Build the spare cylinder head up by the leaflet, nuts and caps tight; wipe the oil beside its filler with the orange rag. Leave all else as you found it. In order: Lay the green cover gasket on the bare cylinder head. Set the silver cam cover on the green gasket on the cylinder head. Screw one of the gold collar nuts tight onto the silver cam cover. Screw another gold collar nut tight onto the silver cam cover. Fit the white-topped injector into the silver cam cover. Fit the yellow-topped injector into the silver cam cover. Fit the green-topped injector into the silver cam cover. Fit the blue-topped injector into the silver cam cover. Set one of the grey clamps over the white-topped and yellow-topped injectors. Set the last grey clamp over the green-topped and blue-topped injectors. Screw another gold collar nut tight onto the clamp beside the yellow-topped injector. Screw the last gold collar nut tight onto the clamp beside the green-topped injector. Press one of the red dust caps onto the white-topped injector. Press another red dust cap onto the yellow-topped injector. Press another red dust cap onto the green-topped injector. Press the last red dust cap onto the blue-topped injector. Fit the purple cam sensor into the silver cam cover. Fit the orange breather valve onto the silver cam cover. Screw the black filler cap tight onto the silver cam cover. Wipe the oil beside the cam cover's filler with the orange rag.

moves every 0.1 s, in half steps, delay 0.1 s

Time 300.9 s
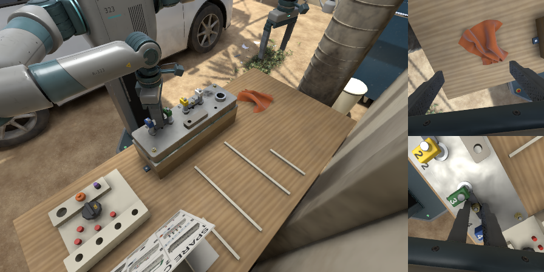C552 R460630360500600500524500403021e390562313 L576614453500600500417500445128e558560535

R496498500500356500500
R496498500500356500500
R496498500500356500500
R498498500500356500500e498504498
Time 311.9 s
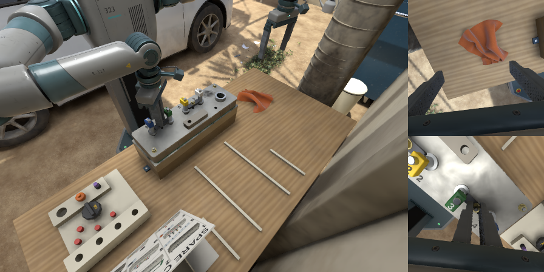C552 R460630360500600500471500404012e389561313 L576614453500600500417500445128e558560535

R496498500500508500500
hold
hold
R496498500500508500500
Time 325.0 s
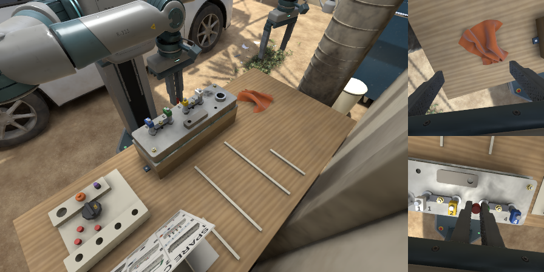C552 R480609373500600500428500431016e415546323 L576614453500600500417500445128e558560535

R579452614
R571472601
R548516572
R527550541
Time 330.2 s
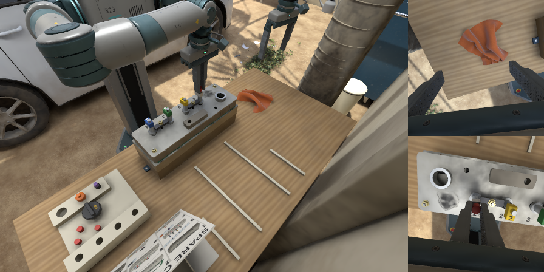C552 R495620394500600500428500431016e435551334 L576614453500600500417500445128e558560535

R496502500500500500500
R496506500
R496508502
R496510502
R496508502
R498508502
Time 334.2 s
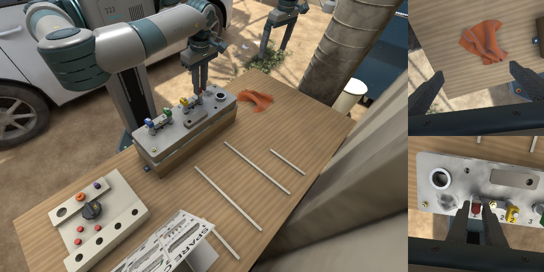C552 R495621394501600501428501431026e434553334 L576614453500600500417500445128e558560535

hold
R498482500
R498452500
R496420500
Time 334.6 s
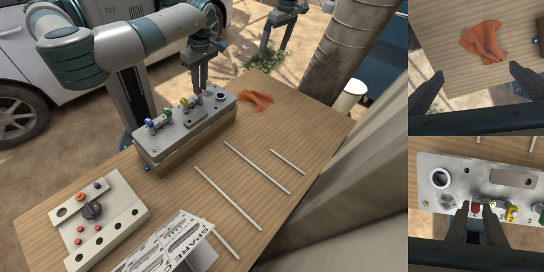C552 R495619394500600501428501431026e434551334 L576614453500600500417500445128e558560535

R494400497
R480412480
R461444451
R437486420
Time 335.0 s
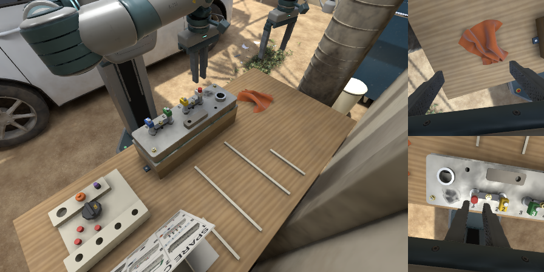C552 R493605391501600501428501431026e430544333 L576614453500600500417500445128e558560535

R419518396e395520433
R407536382
R401546378
R402548376
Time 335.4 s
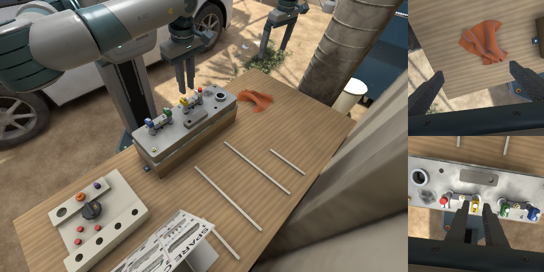C552 R480609373501600501428502430026e412548322 L576614453500600500417500445128e558560535

R402548376
R402548376
R402548376e363540468
R402550374
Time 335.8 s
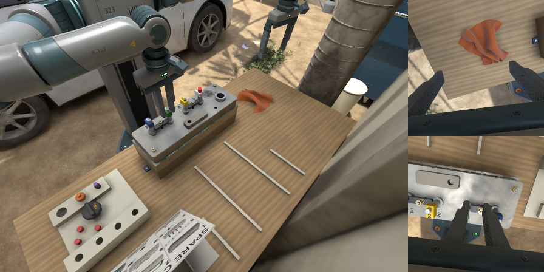C552 R465617353501600501428502431026e389556313 L576614453500600500417500445128e558560535

R402548374
R402550376498500500503
R402548376
R402548376
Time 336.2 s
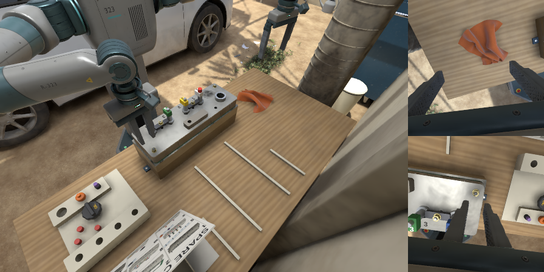C552 R450625332501600501428501430029e366562311 L576614453500600500417500445128e558560535

R402548374e390524511
R402548374498500502500
R402548376
R404548376
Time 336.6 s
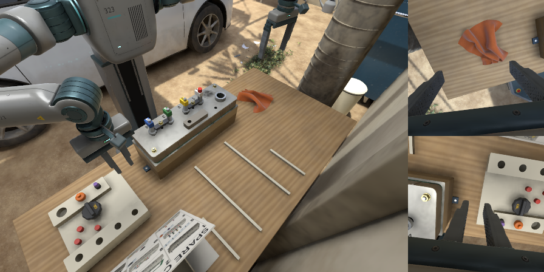C552 R434633311501600501428501430029e349566313 L576614453500600500417500445128e558560535

R404548376
R405552380
R412556387e456516513
R426566407
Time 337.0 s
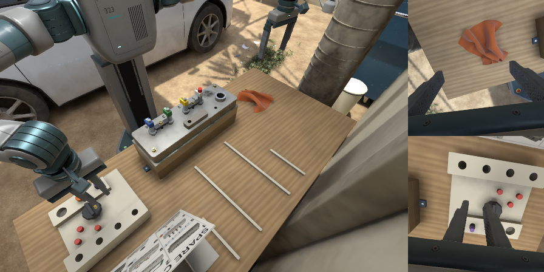C552 R420642291500600501428501430029e338570316 L576614453500600500417500445128e558560535

R446578431
R467592458
R482604480
R493592493
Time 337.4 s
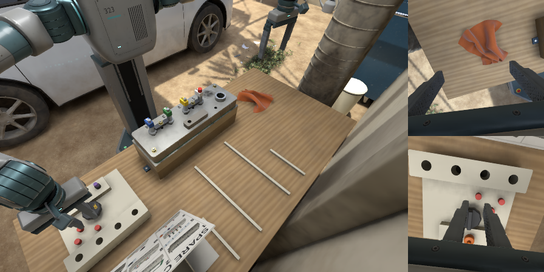C552 R412656282500600501428501430029e336574317 L576614453500600500417500445128e558560535

R498558500
hold
hold
hold
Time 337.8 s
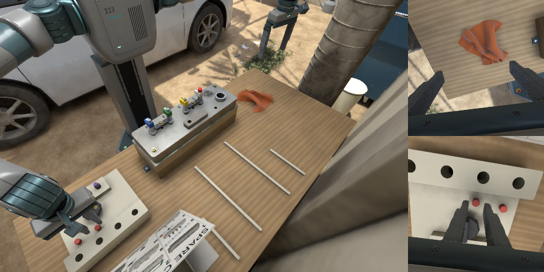C552 R412664281500600500428500430029e337577317 L576614453500600500417500445128e558560535

hold
hold
R500498502
R502498504
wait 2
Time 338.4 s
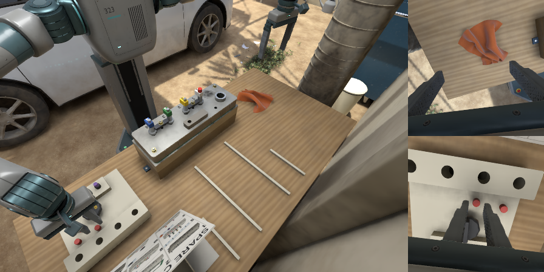C552 R413664282500600500428500430029e337577317 L576614453500600500417500445128e558560535

hold
hold
R496518500
R494536499
R494546499
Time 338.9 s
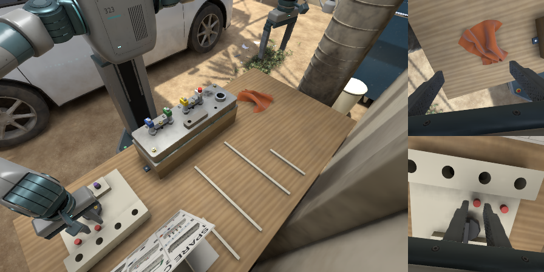C552 R412666281500600500428500430029e337578317 L576614453500600500417500445128e558560535

R496540502
R498532500
R498526502
R498518502
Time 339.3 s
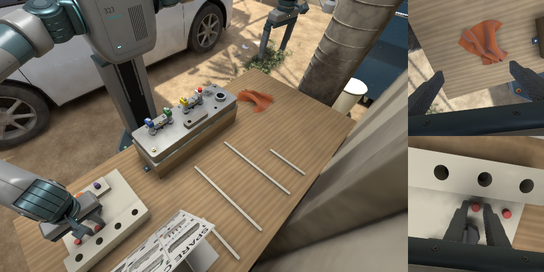C552 R412673281500600500428500430029e338581317 L576614453500600500417500445128e558560535

R500508502
Re508498497
R500500502500500500471
hold
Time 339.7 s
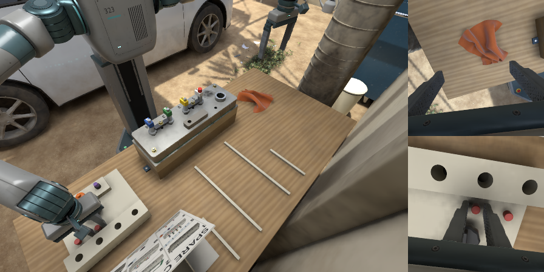C552 R412674281500600500428500430016e339581317 L576614453500600500417500445128e558560535

hold
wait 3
R500464502
R500430502
R498398500
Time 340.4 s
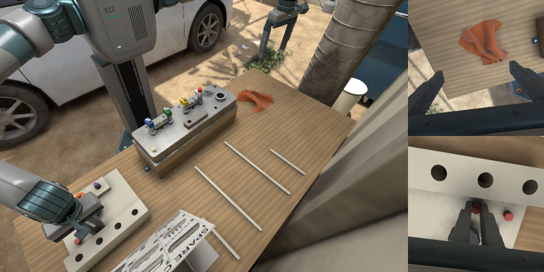C552 R412672281500600500428500430016e338579317 L576614453500600500417500445128e558560535

R498388502
R498384502e490456501
R502384504500500500500
R510392519
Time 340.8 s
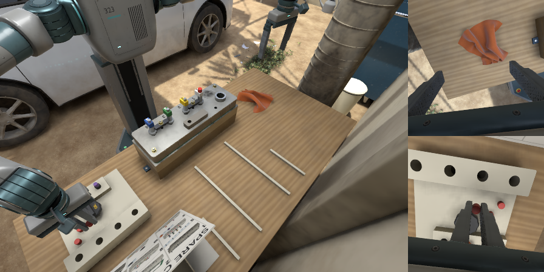C552 R412654281500600500428500430016e335573317 L576614453500600500417500445128e558560535

R524402539
R546418570
R567434598
R581444618
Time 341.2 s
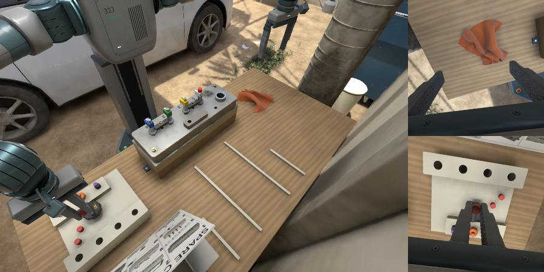C552 R417639288501600499428500431016e337568316 L576614453500600500417500445128e558560535

R588448625e565476481
R588450627
R588450627
R586450629
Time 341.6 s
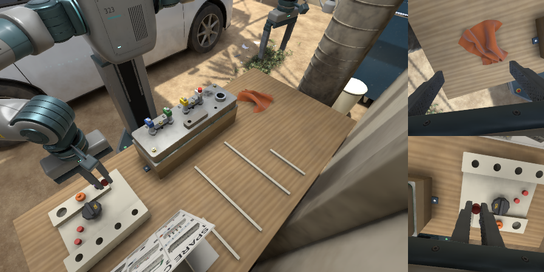C552 R431630308500600499428500430016e347565314 L576614453500600500417500445128e558560535

R588450629
R588450629e612470487
R588450627e620466492
R588448627e625460498
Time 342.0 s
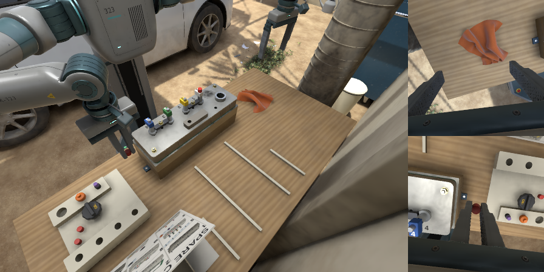C552 R445623329500600499428500431016e365560312 L576614453500600500417500445128e558560535

R586450627e634460508
R586450627e635460514
R586450627e638458522
R586450627e643456533
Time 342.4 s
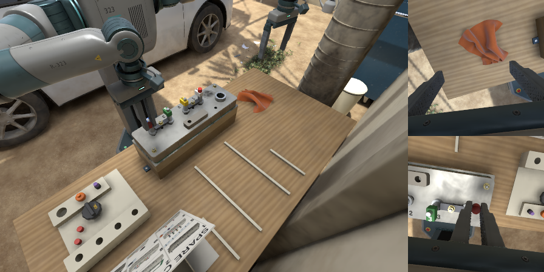C552 R460614350500600499428500431016e386553313 L576614453500600500417500445128e558560535

R586450627e644454543
R586452625
R583458620
R564492594
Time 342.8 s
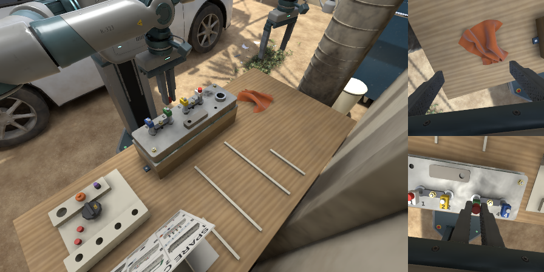C552 R474607370500600500428500430016e409545321 L576614453500600500417500445128e558560535

R541526563
R519536530
R505526513
hold
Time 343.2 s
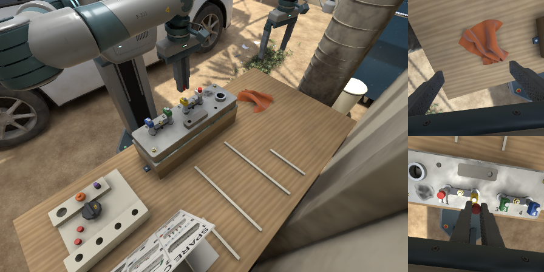C552 R481609381500600500428500430016e417547325 L576614453500600500417500445128e558560535

hold
hold
hold
R498514498
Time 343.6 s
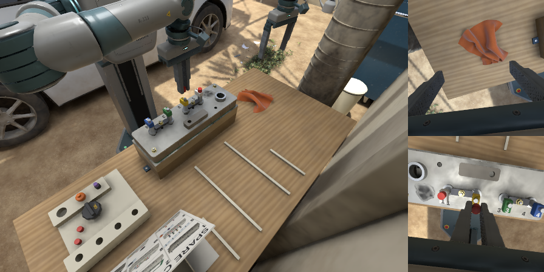C552 R481610381500600500428500430016e418547325 L576614453500600500417500445128e558560535

R498530498500500502500
R498542498
R498540500
R498534500
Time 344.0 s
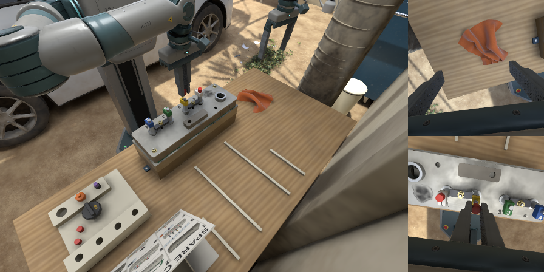C552 R482615381499600500428500430016e419550324 L576614453500600500417500445128e558560535

R498526500
R496520500
R496516500
hold
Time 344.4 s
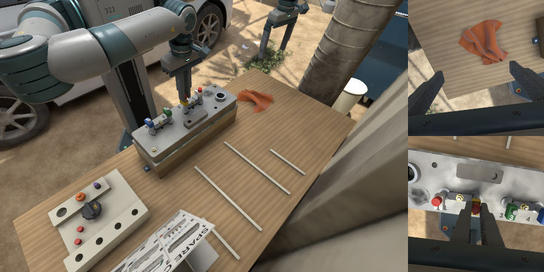C552 R482619381499600500428499430016e419553324 L576614453500600500417500445128e558560535

hold
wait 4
R496500500
R494500499
hold
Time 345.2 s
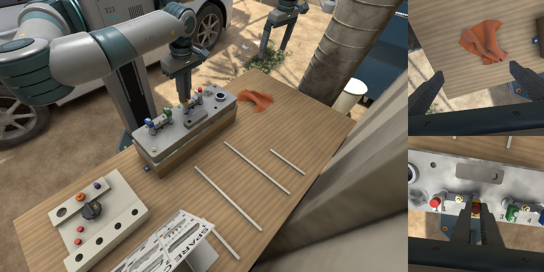C552 R482621381499600500428500430016e419554324 L576614453500600500417500445128e558560535

hold
R496502500
R496508500
R496512500
R496514500
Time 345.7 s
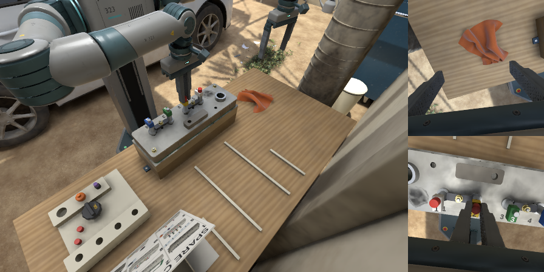C552 R482621381500600500428500430016e419554324 L576614453500600500417500445128e558560535

R496520500
R494524499
hold
hold
